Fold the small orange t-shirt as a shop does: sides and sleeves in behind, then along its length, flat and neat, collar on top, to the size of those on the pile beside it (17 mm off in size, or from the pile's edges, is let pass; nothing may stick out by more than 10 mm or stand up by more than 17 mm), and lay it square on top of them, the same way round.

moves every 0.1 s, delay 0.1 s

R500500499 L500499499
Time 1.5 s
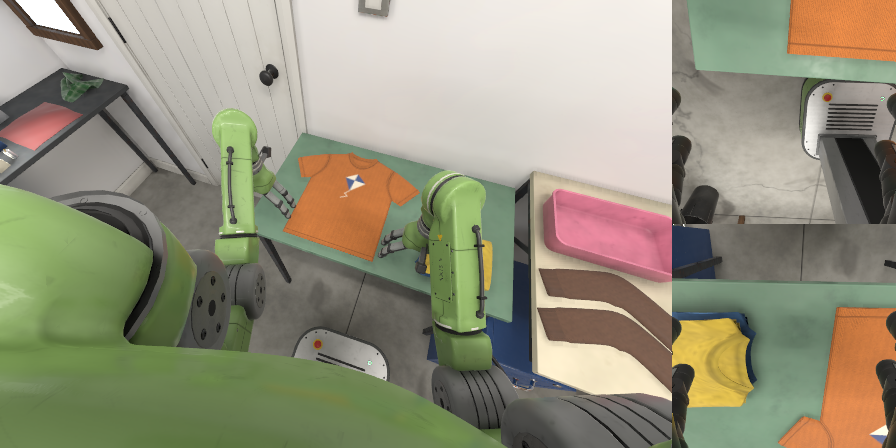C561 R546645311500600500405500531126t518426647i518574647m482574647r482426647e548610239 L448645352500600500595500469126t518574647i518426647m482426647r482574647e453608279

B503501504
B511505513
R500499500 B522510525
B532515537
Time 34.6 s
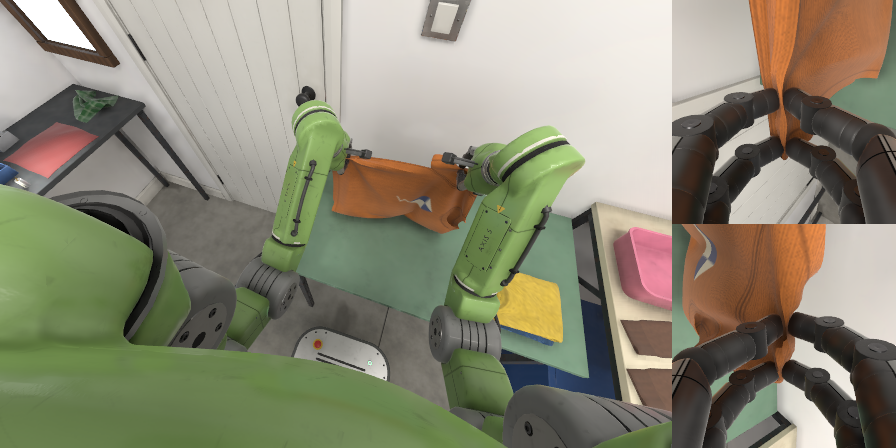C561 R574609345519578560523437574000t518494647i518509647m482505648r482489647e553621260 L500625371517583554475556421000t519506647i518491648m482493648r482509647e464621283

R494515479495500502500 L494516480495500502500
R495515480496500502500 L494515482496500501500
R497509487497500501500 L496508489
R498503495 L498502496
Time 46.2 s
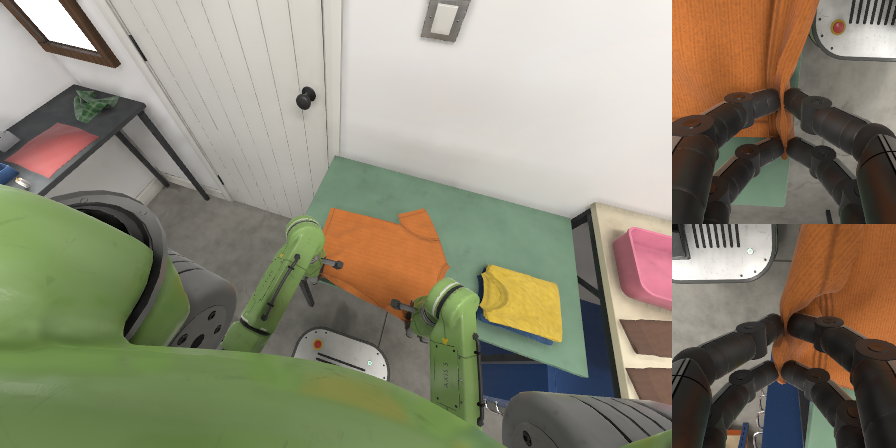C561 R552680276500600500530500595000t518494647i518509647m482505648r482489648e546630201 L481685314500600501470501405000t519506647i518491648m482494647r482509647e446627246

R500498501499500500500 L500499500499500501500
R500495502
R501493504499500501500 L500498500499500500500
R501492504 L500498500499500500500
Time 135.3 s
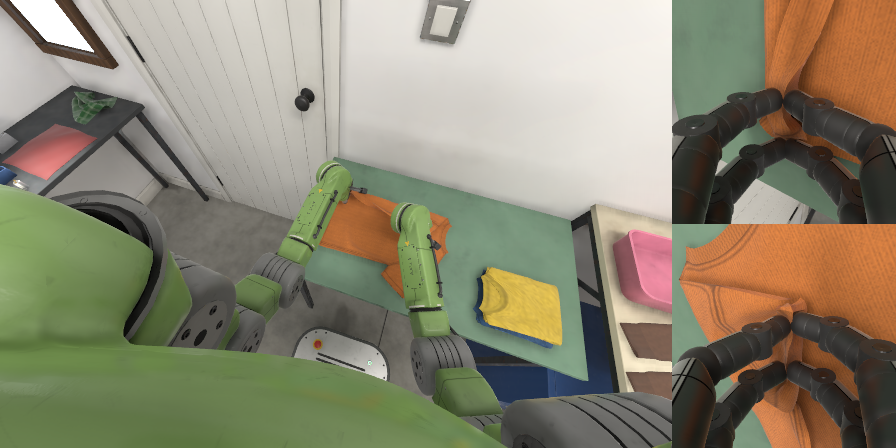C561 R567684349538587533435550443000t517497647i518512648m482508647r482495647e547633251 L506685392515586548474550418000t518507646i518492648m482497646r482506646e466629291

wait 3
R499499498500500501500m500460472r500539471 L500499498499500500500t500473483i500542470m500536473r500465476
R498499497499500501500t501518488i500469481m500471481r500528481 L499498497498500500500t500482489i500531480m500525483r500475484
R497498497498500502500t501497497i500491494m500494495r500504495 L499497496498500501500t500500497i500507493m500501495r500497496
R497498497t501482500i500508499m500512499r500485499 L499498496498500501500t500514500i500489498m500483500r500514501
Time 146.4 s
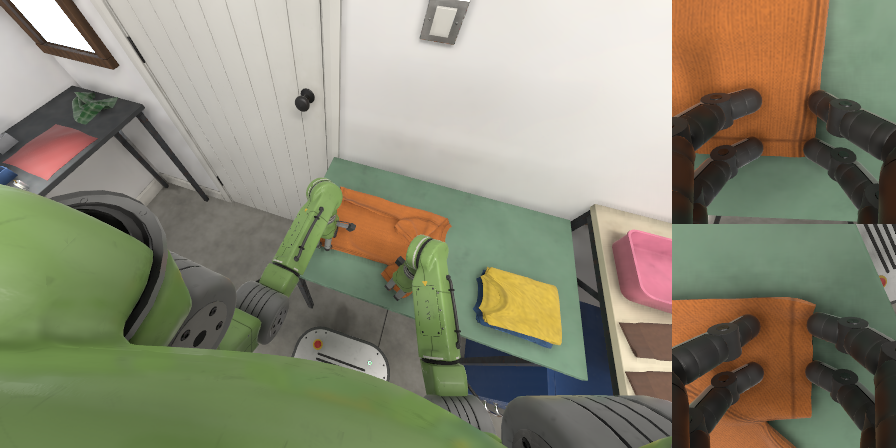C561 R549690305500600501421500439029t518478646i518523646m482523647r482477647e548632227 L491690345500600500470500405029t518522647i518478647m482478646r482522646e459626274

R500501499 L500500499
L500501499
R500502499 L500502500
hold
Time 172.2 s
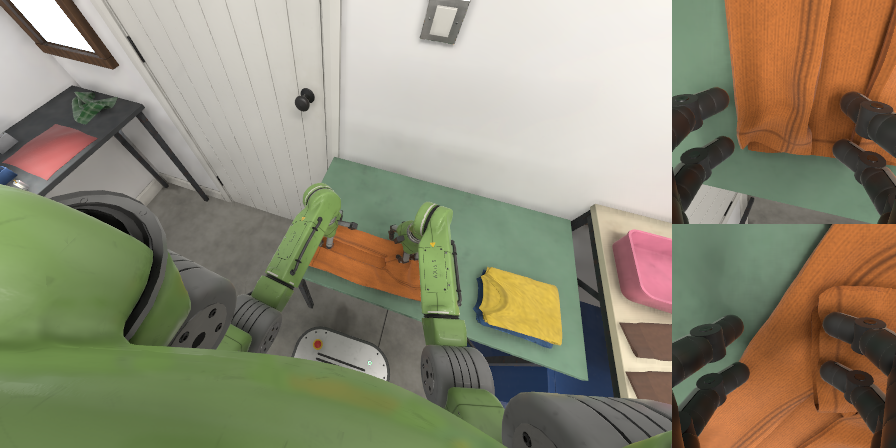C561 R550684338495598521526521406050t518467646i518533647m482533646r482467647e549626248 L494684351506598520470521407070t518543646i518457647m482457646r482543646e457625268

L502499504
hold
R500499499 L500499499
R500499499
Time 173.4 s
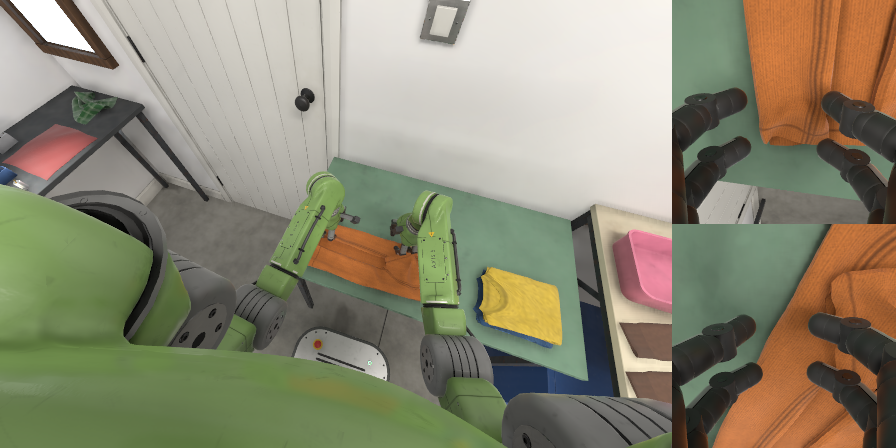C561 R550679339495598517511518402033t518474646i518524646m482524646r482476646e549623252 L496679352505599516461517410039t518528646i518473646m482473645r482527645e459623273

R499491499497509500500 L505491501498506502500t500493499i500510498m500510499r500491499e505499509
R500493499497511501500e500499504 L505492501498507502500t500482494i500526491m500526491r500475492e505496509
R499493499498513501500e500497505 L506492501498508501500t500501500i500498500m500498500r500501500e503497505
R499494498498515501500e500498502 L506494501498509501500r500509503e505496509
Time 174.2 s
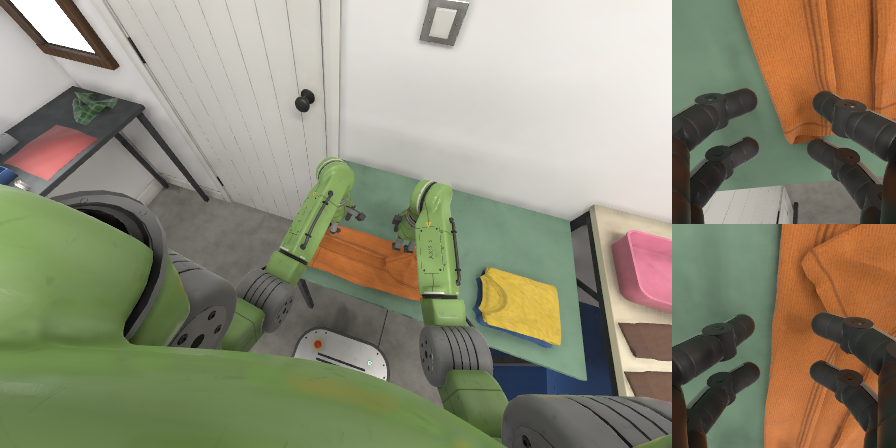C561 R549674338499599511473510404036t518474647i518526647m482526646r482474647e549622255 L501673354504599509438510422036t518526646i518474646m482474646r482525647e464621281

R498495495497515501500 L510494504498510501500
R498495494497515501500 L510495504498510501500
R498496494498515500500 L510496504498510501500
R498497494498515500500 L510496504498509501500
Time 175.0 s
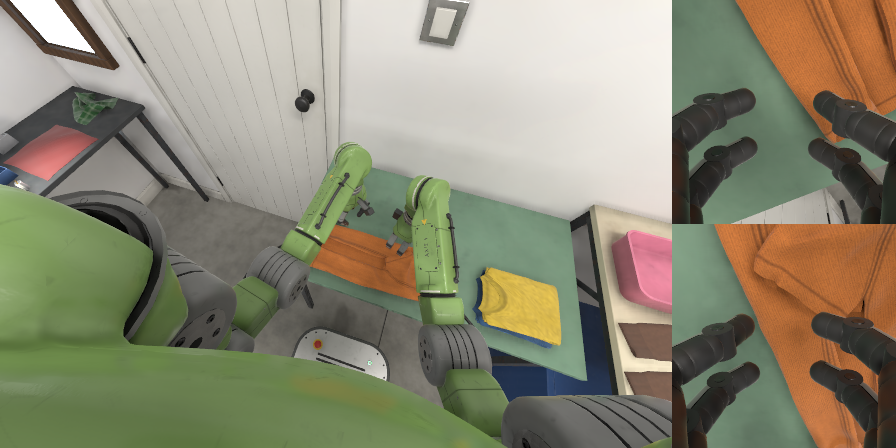C561 R548671333500600504434503425036t518474647i518526647m482526646r482474647e548621255 L510670358502600503418503443036t518526646i518474646m482474646r482526647e471617290

R498498494498511501500 L510498504499507501500
R498499494498511501500 L509498504499507501500
R498499495498510500500 L509498504499507501500
hold
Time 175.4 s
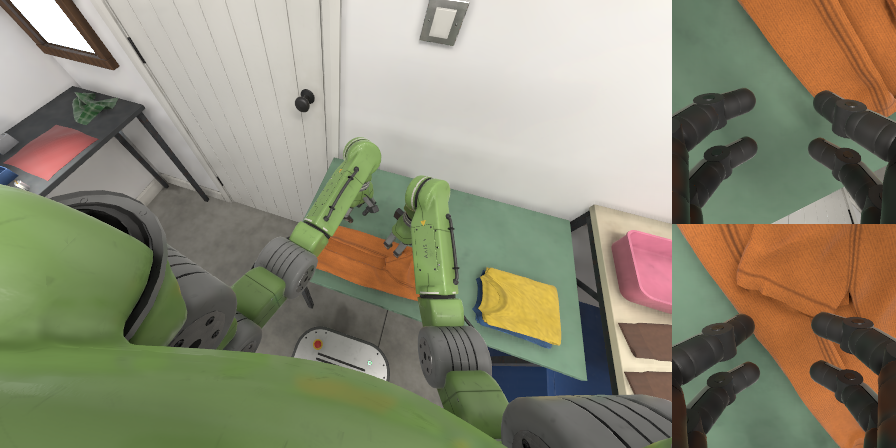C561 R547670331500600501422501437036t518474647i518526647m482526646r482474647e548621254 L514670360500600500412500452036t518526646i518474646m482474646r482526647e475615295

hold
R500499499500500500500 L500500499
L500499499
hold
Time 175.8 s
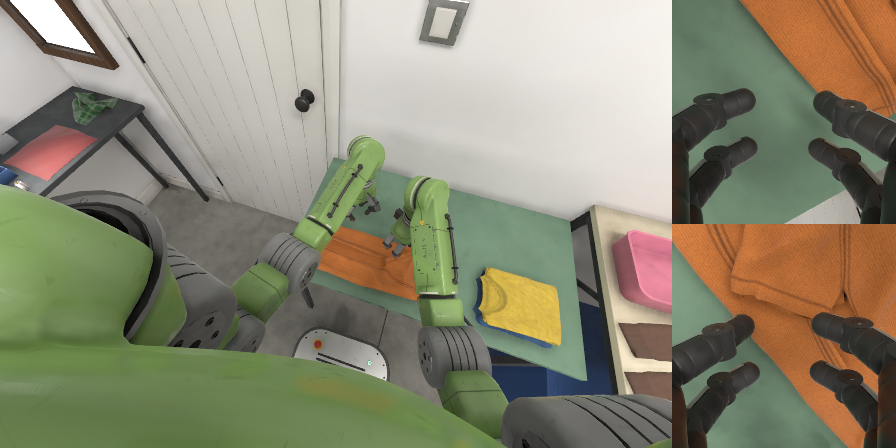C561 R547670331500600500421500439036t518474647i518526647m482526646r482474647e548621254 L515670360500600500411500454036t518526646i518474646m482474646r482526647e475615295

hold
B500501497
B499503488
B497506475
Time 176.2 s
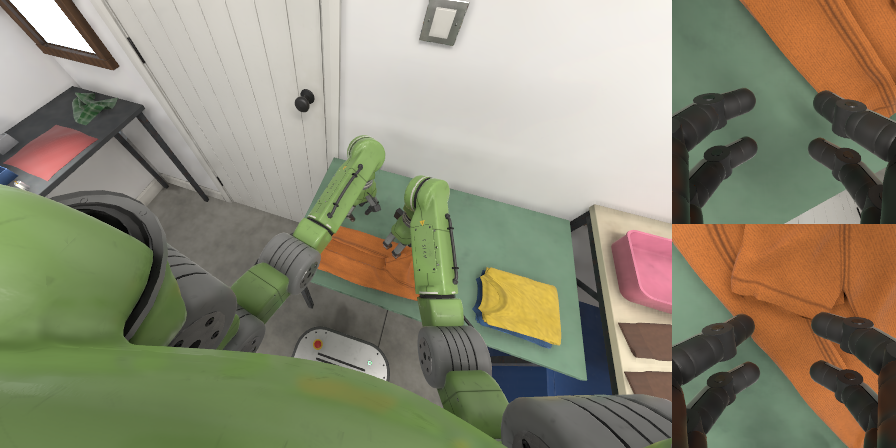C561 R547670331500600500421500439036t518474647i518526647m482526646r482474647e547621254 L515670360500600500411500454036t518526646i518474646m482474646r482526647e475615295

B496509462
B495511450
B494513441
B493515433
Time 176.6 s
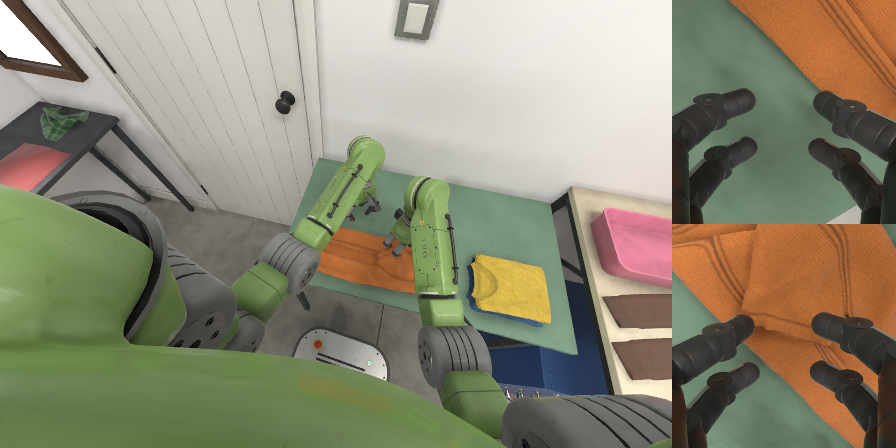C561 R547670331500600500421500439036t518474647i518526647m482526646r482474647e547621253 L515670360500600500411500454036t518526646i518474646m482474646r482526647e475615295

B493517428
B493518426
B493518425
B493516428
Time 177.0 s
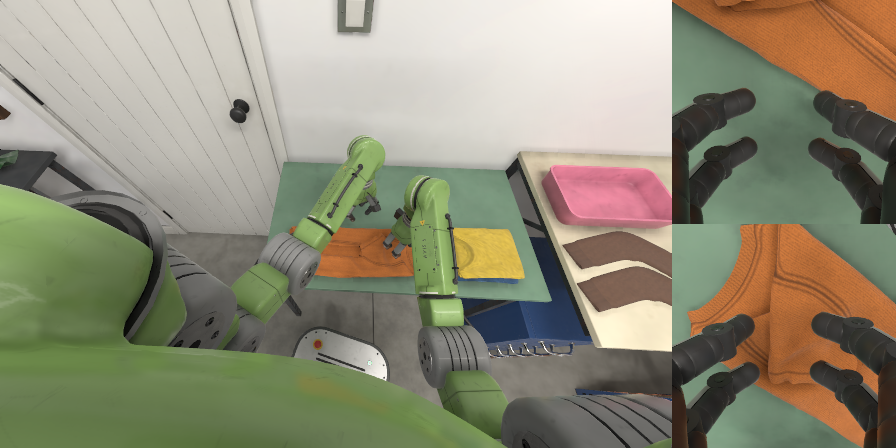C561 R547670331500600500421500439036t518474647i518526647m482526646r482474647e547621253 L515670360500600500411500454036t518526646i518474646m482474646r482526647e476615296

B494515433
B494514441
R500500499 B495512450
B496509462
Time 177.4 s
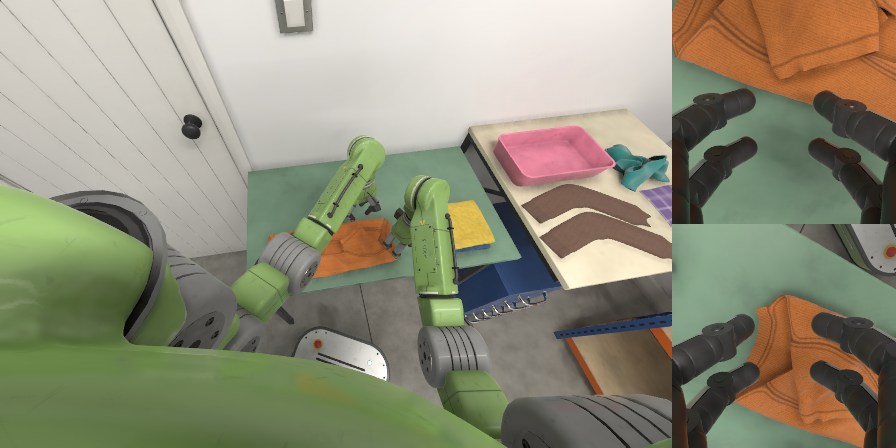C561 R547670331500600500421500439036t518474647i518526647m482526646r482474647e547621253 L515670360500600500411500454036t518526646i518474646m482474646r482526647e475615295

B498506475
B499503487
hold
hold
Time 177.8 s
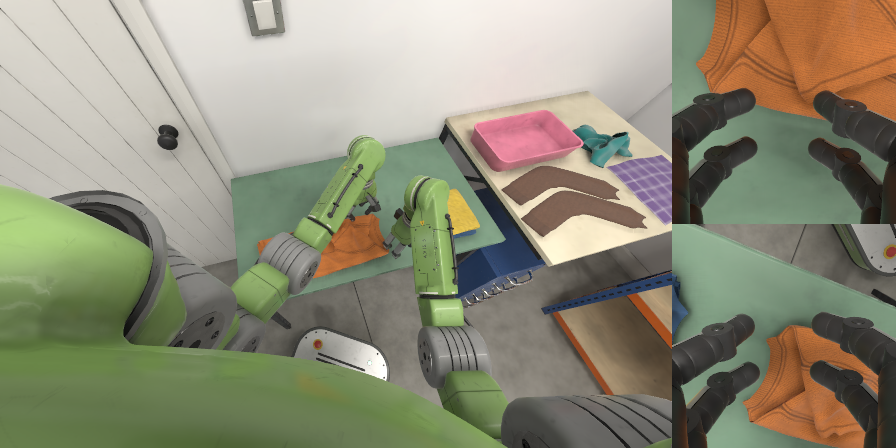C561 R547670331500600500421500439036t518474647i518526647m482526646r482474647e548621254 L516670360500600500411500454036t518526646i518474646m482474646r482526647e475615295

hold
hold
R498500499500501500500 L501500501500501500500
R496502499500503500500 L504502503
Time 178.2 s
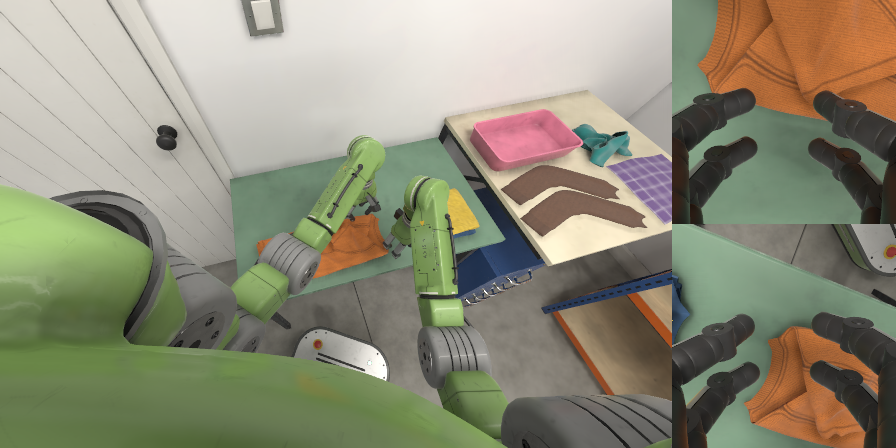C561 R547670331500600500420500439036t518474647i518526647m482526646r482474647e548621254 L515670360500600500411500454036t518526646i518474646m482474646r482526647e475615295

R495503500500504500500 L506503505500502500500
R495504500500505500500 L507504505500503500500
R494505500500506500500 L507505506500503500500
R494505499500507500500 L507506506500504500500
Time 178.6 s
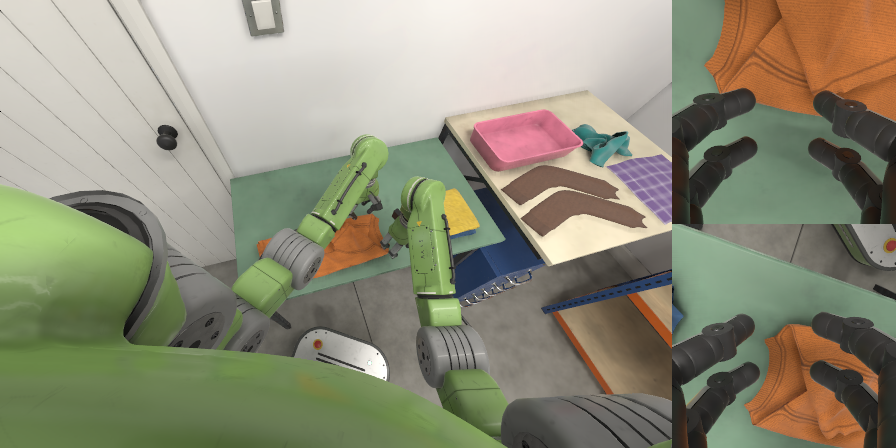C561 R545672331500600500417500445036t518474647i518526647m482526646r482474647e547622255 L518672363499600500410499457036t518526646i518474646m482474646r482526647e477615298

R494506499500507500500 L508506507501504499500
R493507500501507500500 L508507506501504499500
R493509500500508500500 L508508506500504500500
R494509500500508500500 L508509506500504500500
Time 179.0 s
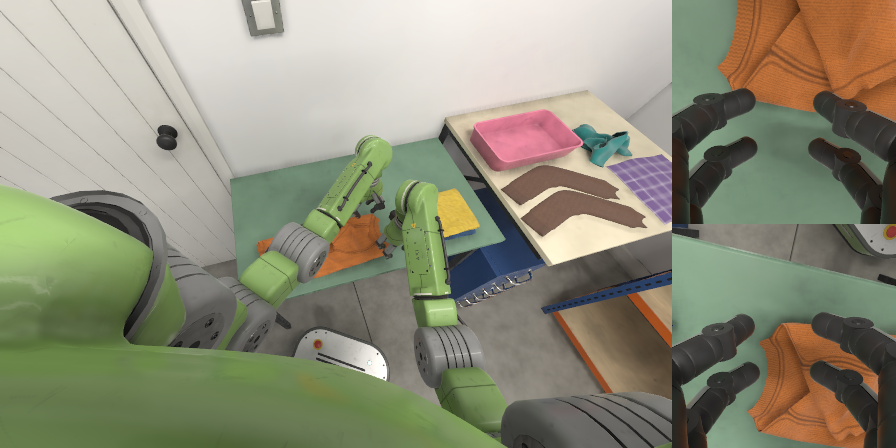C561 R542675331500600500411500454036t518474647i518526647m482526646r482474647e546624255 L522675366500600500407500463036t518526646i518474646m482474646r482526647e480614302

R495510499500508500500 L507510505501504499500
R495510499501509500500 L506510504501505499500
R496509499501509500500 L505509503501505500500
R497510499500508500500 L504510502500504500500
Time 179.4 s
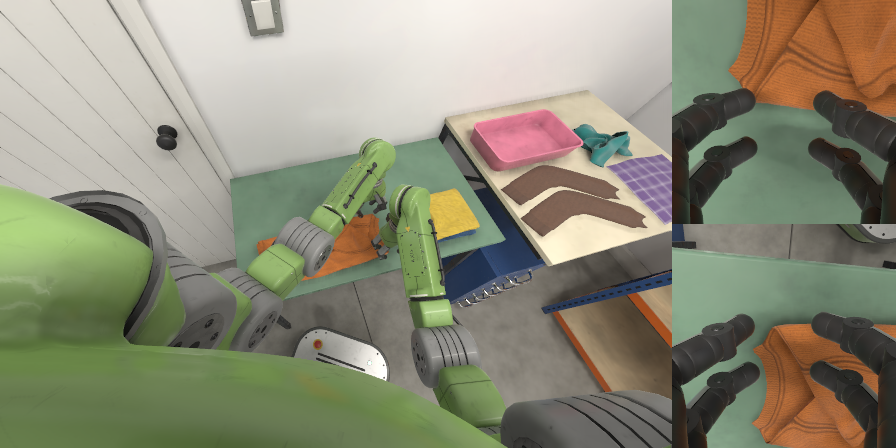C561 R540680331500600500406500467036t518474647i518526647m482526646r482474647e546626254 L525680368500600500405500470036t518526646i518474646m482474646r482526647e482614304

R498511499500505500500 L503511502500503500500
R498510500 L503510502
R499510500500501500500 L502510500
R499510499 L502509500
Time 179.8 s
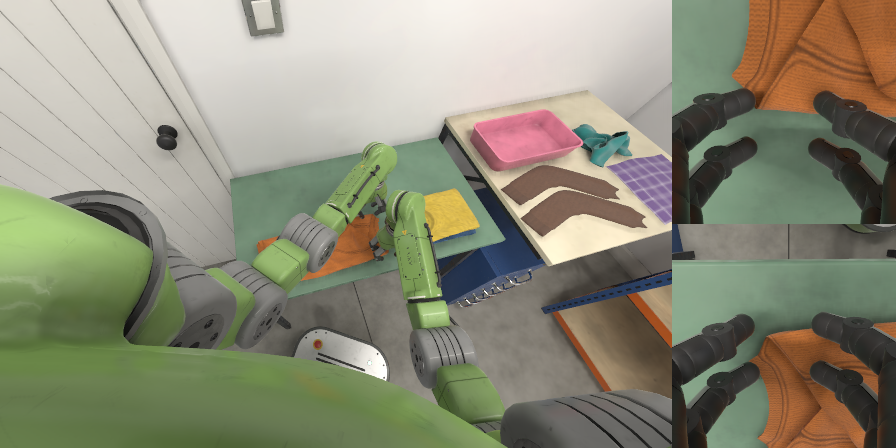C561 R539684331500600500404500473036t518474647i518526647m482526646r482474647e546628255 L526685370500600500404499473036t518526646i518474646m482474646r482526647e484615306

R499509499 L501509499
R499508499 L501507500
R499507499 L500507499
R499505499 L500505499
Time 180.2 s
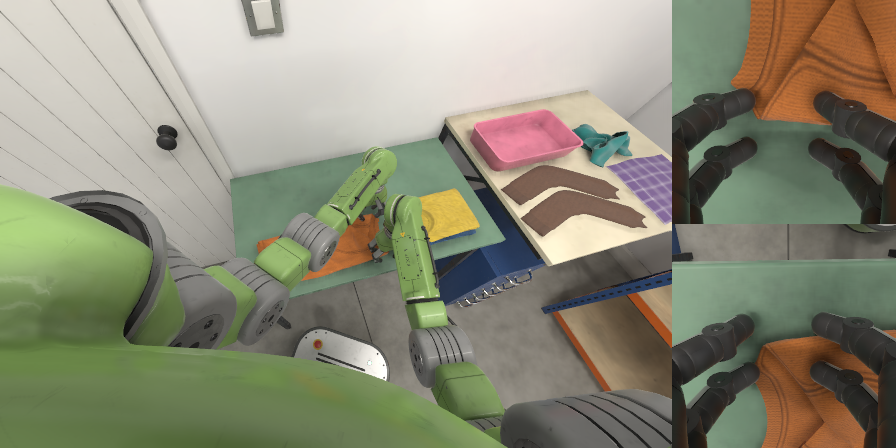C561 R539689331500600500404500473036t518474647i518526647m482526646r482474647e546629255 L527689370500600500404500473036t518526646i518474646m482474646r482526647e484615307

R500503499
hold
R500499499
hold
hold
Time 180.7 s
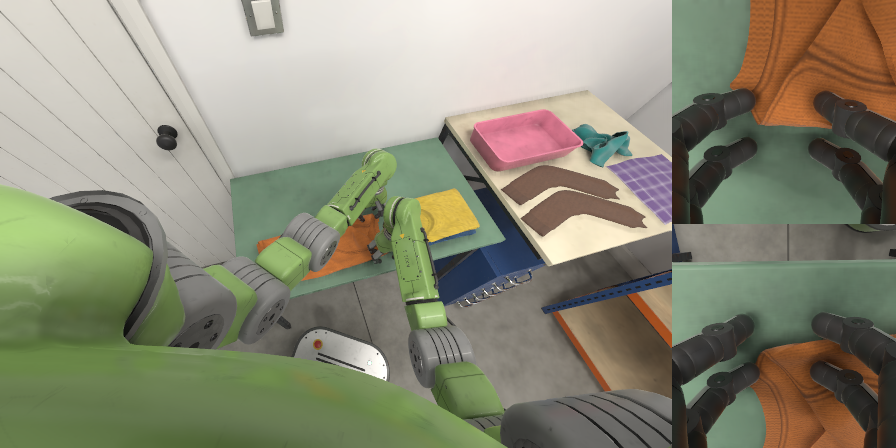C561 R539690331500600500404500473036t518474647i518526647m482526646r482474647e546629254 L527690370500600500404500473036t518526646i518474646m482474646r482526647e484615307

hold
R500501499 L500501499
R500502499 L500503499
R500503499 L500503499
R500503499 L500502500
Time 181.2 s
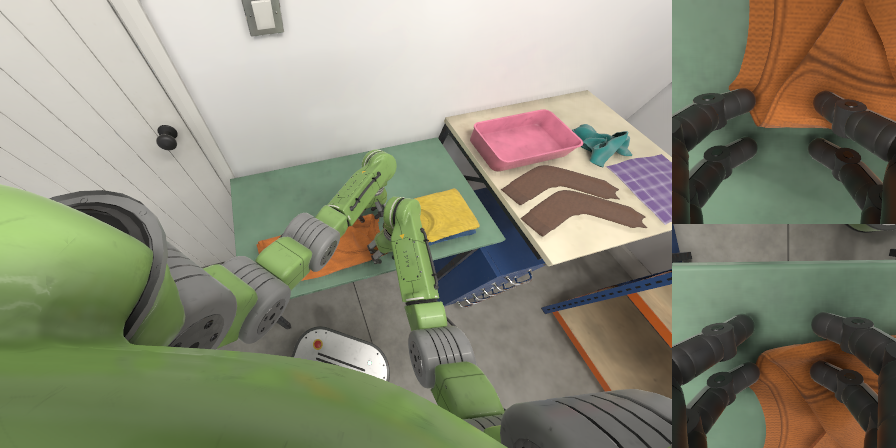C561 R539691331500600500404500473036t518474647i518526647m482526646r482474647e546630255 L527691370500600500404500473036t518526646i518474646m482474646r482526647e485616307

R500503499 L499502499
L499502499
R500502499500500500500m500501501
Lt501501501
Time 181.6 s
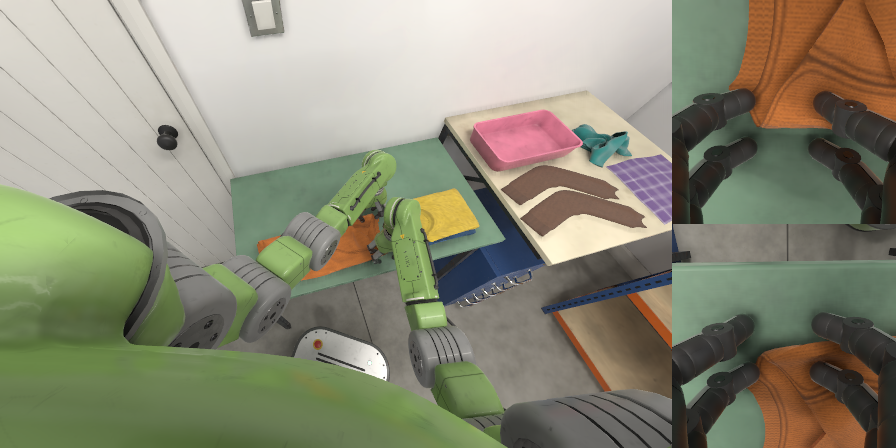C561 R539691332500600500404500473036t518474647i518526647m482526646r482474647e546630255 L527691370500600500404500473036t518526646i518474646m482474646r482526647e485615308

Rt500504500i500497500m500499501r500503500 Lt500498501i500502501m500502501r500497500
Rt500506500i500495500m500496501r500505500 Lt500496500i500504500m500504500r500495500
Rt500506500r500505500 Lt500495500i500505500m500505500r500495500
Rt500506500i500495500m500496500r500505500 Lt500495500i500506500m500505500r500495500
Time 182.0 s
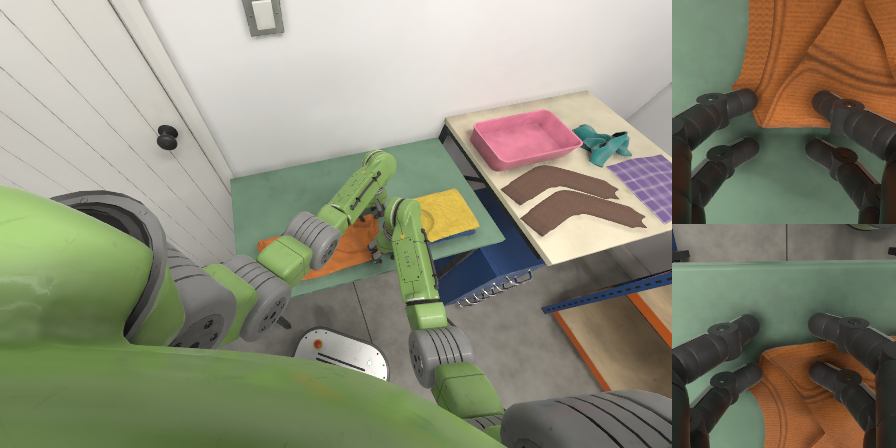C561 R539691332499600500404500473026t518480647i518522647m482524646r482478647e546630255 L527691370500600500404499473031t518524647i518477647m482477647r482522647e485615308

Rt500506500i500495500m500495500r500505500 Lt500495500i500505500m500505500r500495500
Rt500506500i500495500r500505500 Lt500495500i500505500m500505500r500495500
Rt500506500i500495500m500496500r500505500 Lt500495500i500506500m500505500r500495500
Rt500506500i500495500m500496501r500505500 Lt500495500m500505500r500495500
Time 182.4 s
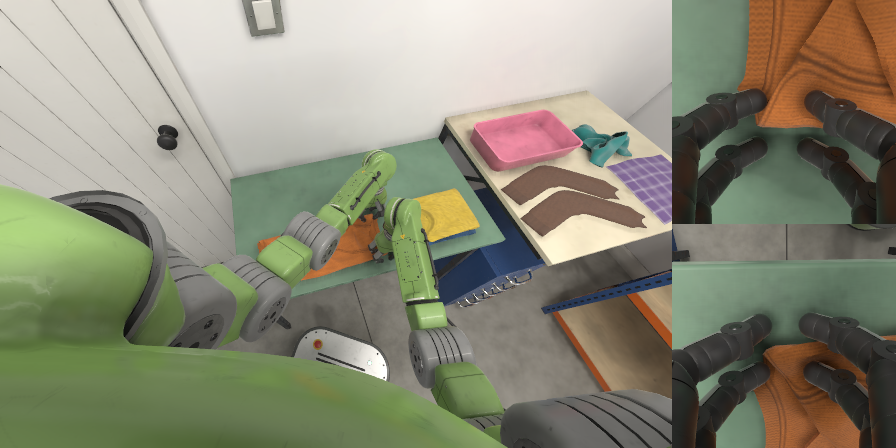C561 R539691332499600500404500473013t518487647i518516647m482520646r482483647e546630255 L527691370500600500404499473021t518519647i518482647m482483647r482516647e485615308

Rt500506500i500495500r500506500 Lt500495500i500506500m500505500r500495500
Rt500506500i500495500m500496500r500506500 Lt500495500i500506500m500505500r500495500
Rt500506500i500495500m500495500r500506500 Lt500495500i500506499m500505500r500495500
Rt500506500i500495500m500494500r500507499 Lt500499500i500507499m500505500r500494500
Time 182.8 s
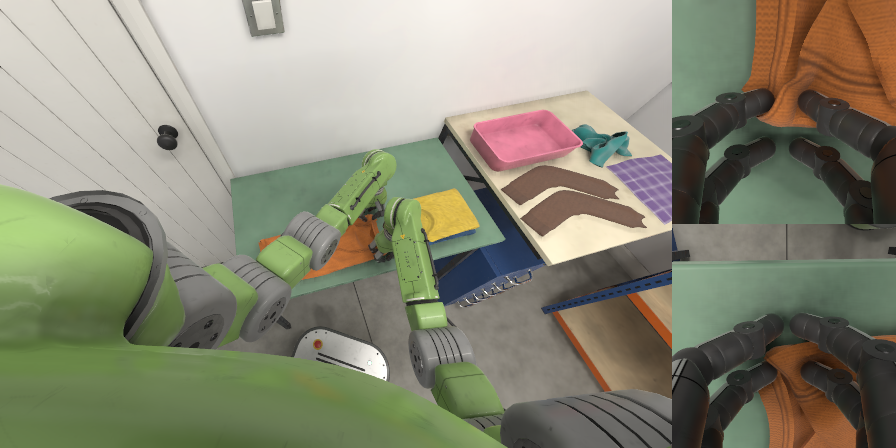C561 R539691332499600501404500473000t518495647i518510647m482518647r482488648e546630255 L527691371500600500404500473012t518515647i518487647m482488647r482510647e485615308

Rt500505500i500495500r500507499 Li500507499m500505500r500494500
Rt500504499i500494500m500499500r500507499 Lm500505500r500494500
Ri500493499r500507499 Li500507500m500505500r500494500
Ri500491498m500500499r500507499 Li500507499m500506499r500494499
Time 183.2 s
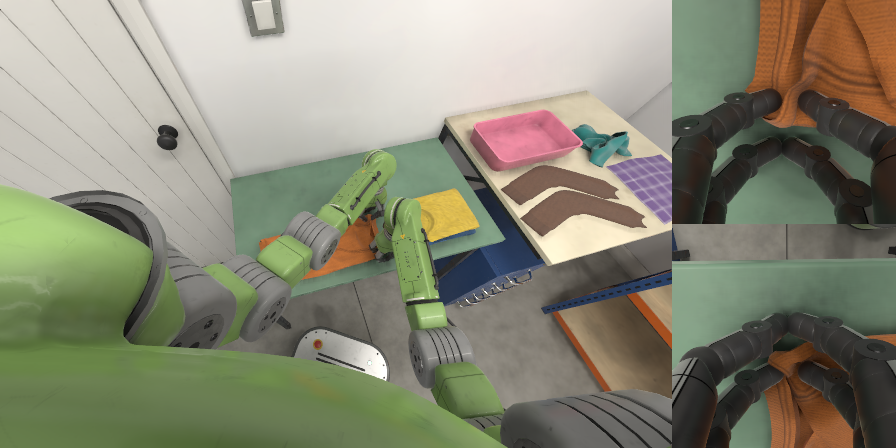C561 R539691332500600501404500473000t518497648i518509648m482518647r482493648e546630255 L527691371500600500404500473009t518516647i518491648m482492648r482505648e485615308

Rt500504498i500494497m500497499r500503498 Lt500499500i500508499m500507499
Rt500511495i500485493m500487496r500512494 Lt500493498i500510496m500510496r500489495
Rt500520489i500472484m500474489r500524485 Lt500482492i500524486m500525486r500474485
Rt500529481i500461473m500463479r500535475 Lt500473486i500535475m500537474r500462473
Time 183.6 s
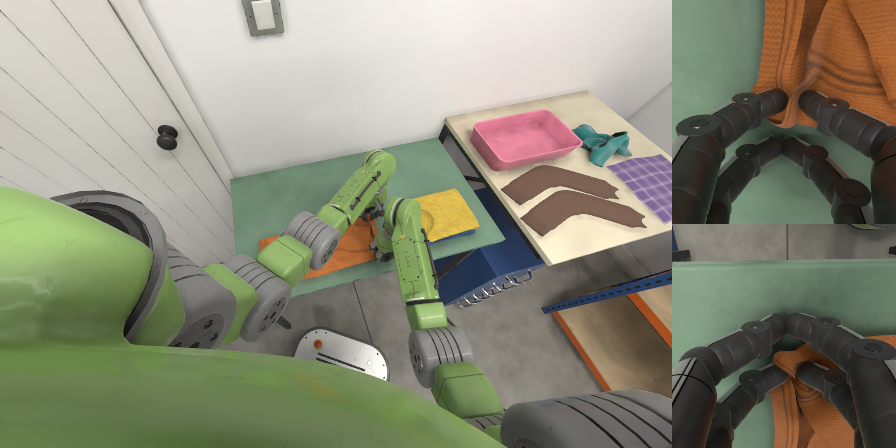C561 R539691332500600500404500473000t518497648i518508648m482514645r482497646e546630255 L527691370500600500404500473001t518514646i518497646m482494648r482504648e485615308

Rt500529480i500459470m500464478r500534474 Lt500472484i500536472m500540470r500459468
Lt500473485i500536473r500460469
Rm500465479 Lm500539471
Rr500534475
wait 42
R500501499 L500501499
R500500499 L500500499
R500498499500500499500 L500498499500500499500
R500497498 L500497499
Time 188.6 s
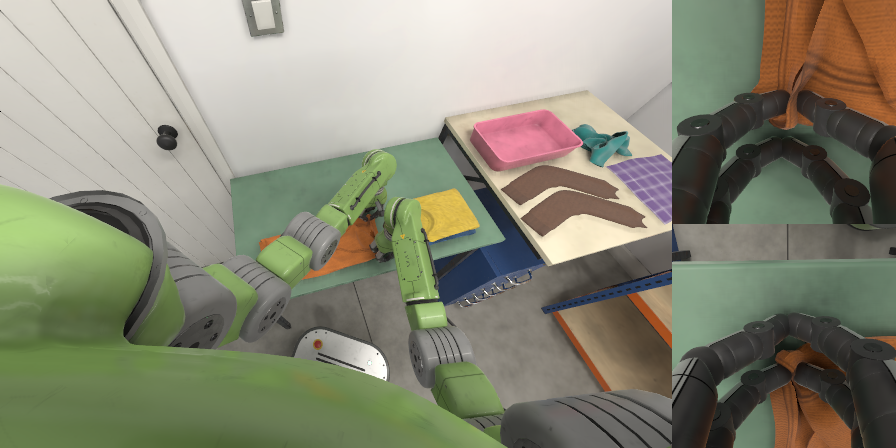C561 R539690332500600500404500473000t518498647i518508648m482513645r482498645e546630254 L527690370500600500404500473000t519513646i518497646m482494647r482503647e484615307

R500495499 L500494499501500499500
R500493499500500499500 L500492499
R500491499 L500492499501500499500
R501491499500500498500 L501490499
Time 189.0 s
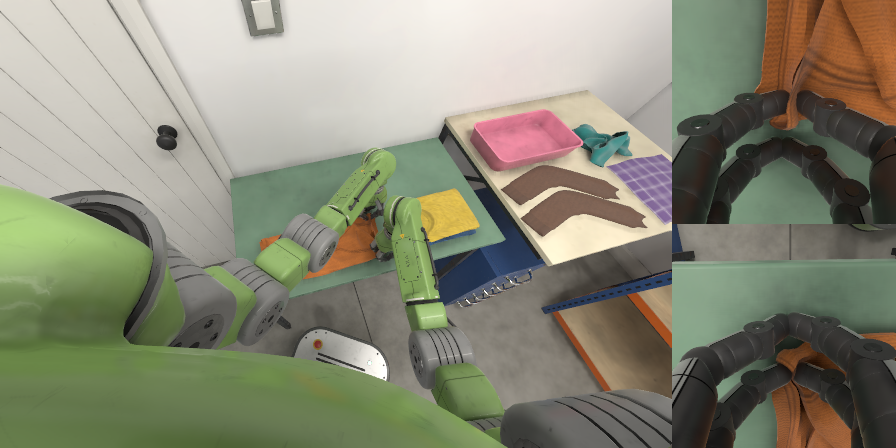C561 R539688331501600500404501473000t518499647i518508648m482513645r482498645e546629254 L527688370502600501404502473000t519513646i518497646m482494647r482503647e484616306

R502490500501500497500 L502489500501500498500
R502489500501499497500 L502489500501499496500
R504488500501499497500 L503488500501499496500
R504487500501500496500 L504486500501500496500
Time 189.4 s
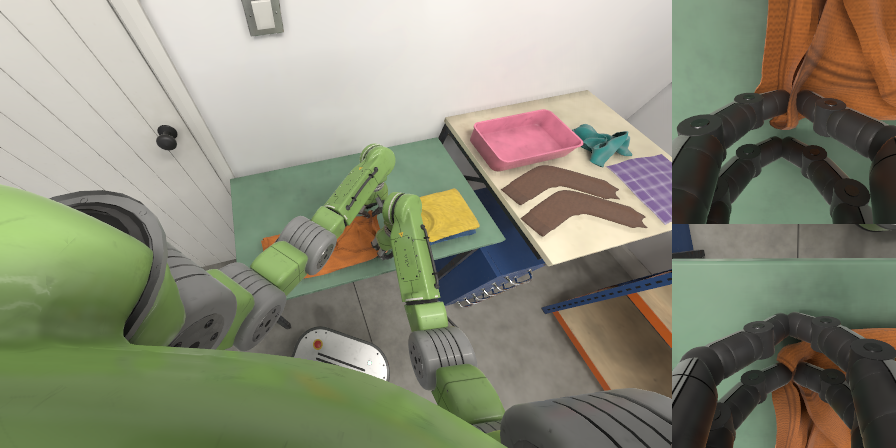C561 R540683332506600502404506472000t518499647i518508648m482513645r482498645e545628254 L529683370506600502404506472000t519513646i518497646m482494647r482503647e482616305

R505487500501500496500 L505486500501500497500
R505487500501499497500 L505486501501499497500
R506488500501499497500 L505488500501499497500
R505488500501500497500 L505489500
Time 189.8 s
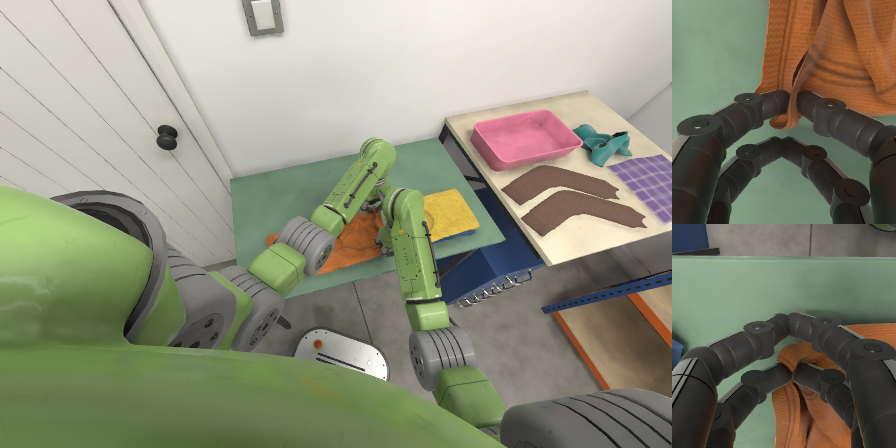C561 R543678332510599504405511472000t518499647i518508648m482513645r482498645e545626254 L531677371511599504405512472000t519513646i518497646m482494647r482503647e482615304

R504490500501500497500 L504491500500500498500
R503492500 L503492500500500498500
R502496500 L501495500
hold
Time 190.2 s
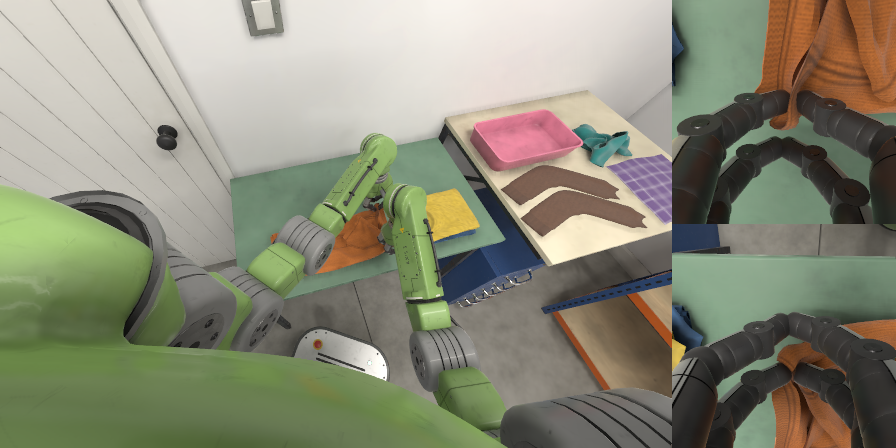C561 R544674332513599505405514472000t518499647i518508648m482513645r482498645e545625254 L533674371513599504405514472000t519513646i518497646m482494647r482503647e482614304

hold
hold
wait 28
R501497499500500499500 L501497499501500499500
R502494499 L502494499
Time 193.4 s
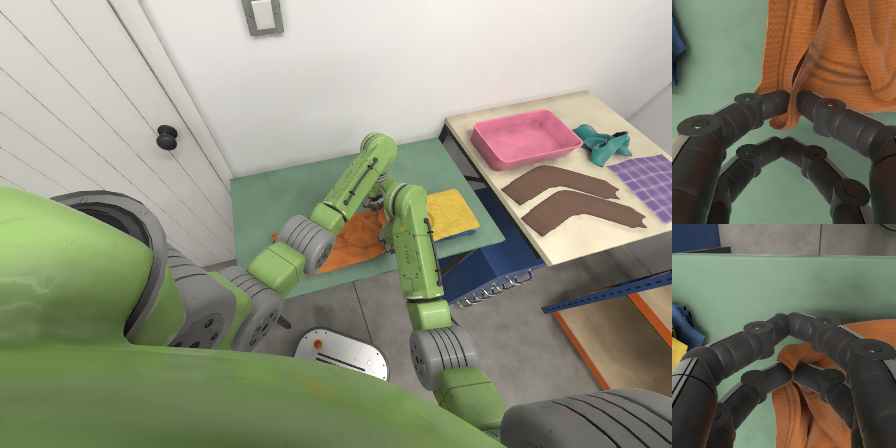C561 R545674333514599504405514472000t518499647i518508648m482513645r482498645e545625254 L533674371513599504405514472000t519513646i518497646m482494647r482503647e482614304

R502493499500500499500 L503493500501500499500
R503493499500500499500 L503492500500500498500
R504492500501500498500 L503491500500500498500
R504491501 L503490500
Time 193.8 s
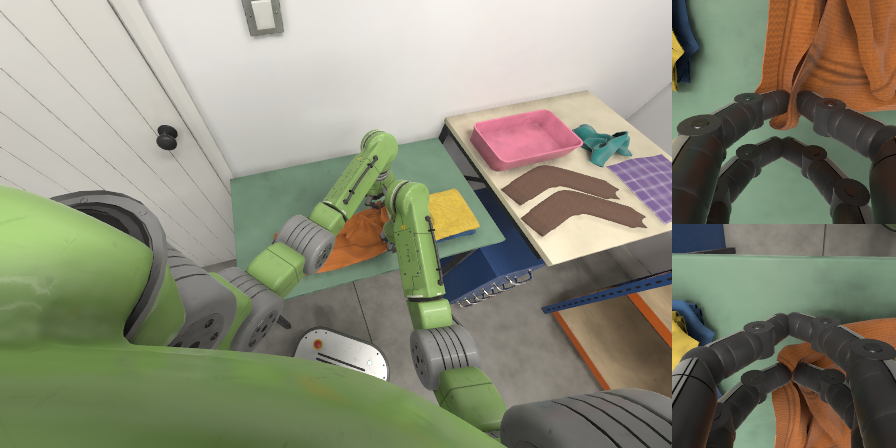C561 R546671333515599505405516472000t518499647i518508648m482513645r482498645e545624254 L534671372516599505405516472000t519513646i518497646m482494647r482503647e482613304

R503490500500500498500 L504490500501500498500
R504489500500500498500 L505489501
R504488500501500498500 L505488501501500498500
R505488500501500498500 L505487500501500498500
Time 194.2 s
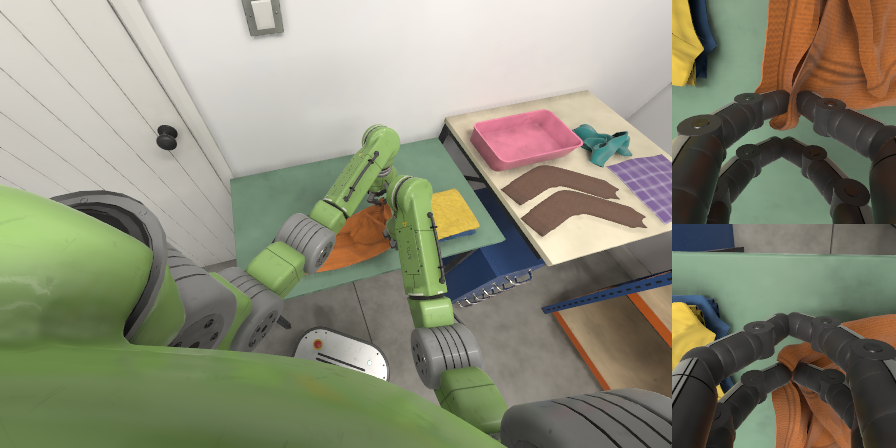C561 R548667333518598506406519472000t518499647i518508648m482513645r482498645e545622255 L537666372518598506406519472000t519513646i518497646m482494647r482503647e482612304

R505487501501500498500 L504488500501500498500
R505487501501500497500 L505487500501500498500
R505486500501500497500 L506486501500500497500
R506486500500500497500 L506485501500500497500
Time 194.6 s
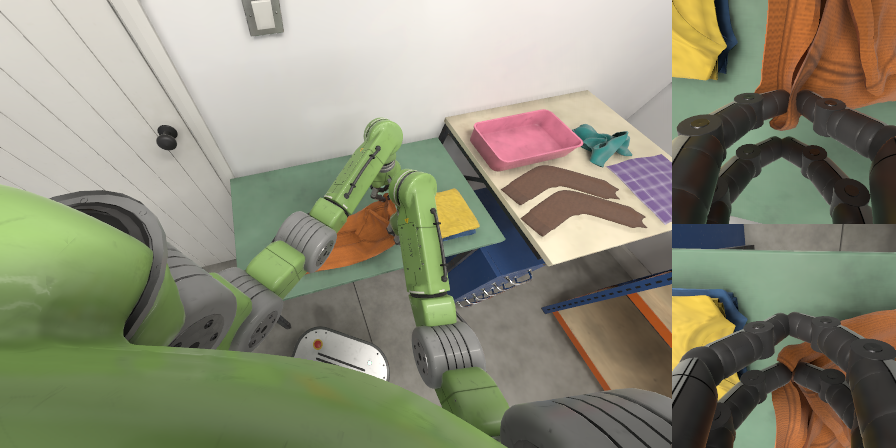C561 R551661334521597507407523472000t518499647i518508648m482513645r482498645e545620255 L539661373522597507407523472000t519513646i518497646m482494647r482503647e483610305

R506486501500500497500 L505485501501500498500
R506485501501500498500 L505484500501500497500
R506484500501500498500 L506484500501500497500
R505484501501500497500 L505485501501500498500
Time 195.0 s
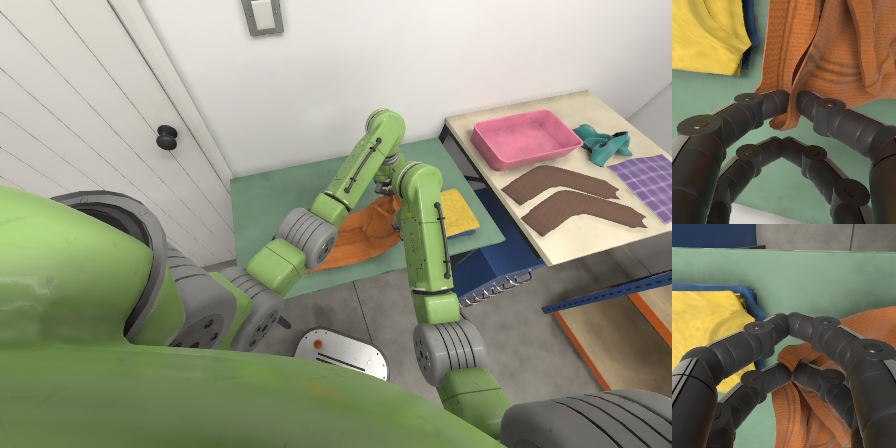C561 R553655335525597508407526472000t518499647i518508648m482513645r482498645e545617256 L542655373525596508408526473000t519513646i518497646m482494647r482503647e483608305

R505484501501500497500 L506484501501500497500
R506484501501500497500 L506483501501500497500
R506484501501500497500 L505484501501500498500
R506484501501500497500 L505484501501500498500
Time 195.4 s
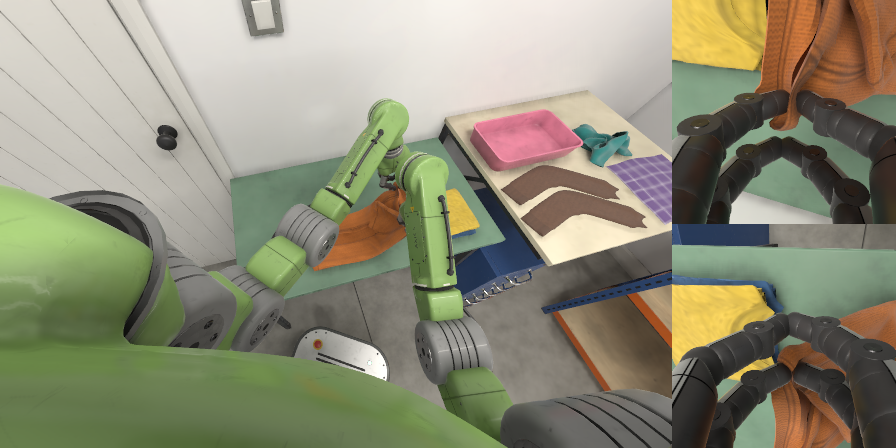C561 R556648336529595510409530473000t518499647i518508648m482513645r482498645e545614257 L544648374529595509409530473000t519513646i518497646m482494647r482503647e484605306

R506484500 L506483501501500497500e503497504
R505484500500500498500 L506483501
R505484501501500497500 L505484501500500498500
R505484501501500497500 L505484500500500497500
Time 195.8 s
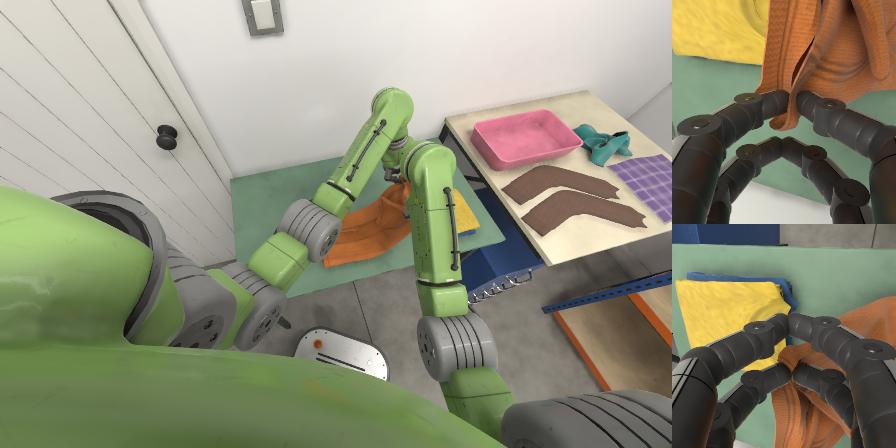C561 R559641336532594511410534473000t518499647i518508648m482513645r482498645e545611258 L547641375532594510410533473000t519513646i518497646m482494647r482503647e485603307

R505484500 L504484501501499497500
R505484500501500498500 L504485501
R504485501501500498500 L505485500501500498500
R504487501500500498500 L504486500
